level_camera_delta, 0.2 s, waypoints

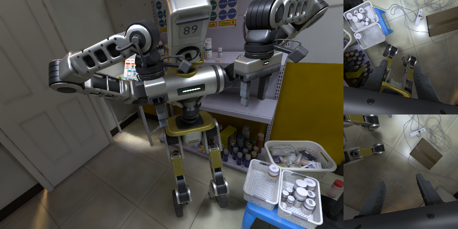R -67 246 384, 0 100 0, 21 0 -98, 57. L 200 246 417, 0 100 0, -93 0 -38, 49. Base. Camera 1448, -8 53 84, 99 15 0

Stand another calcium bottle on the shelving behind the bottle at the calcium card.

R500511500 L500512500 B500500500
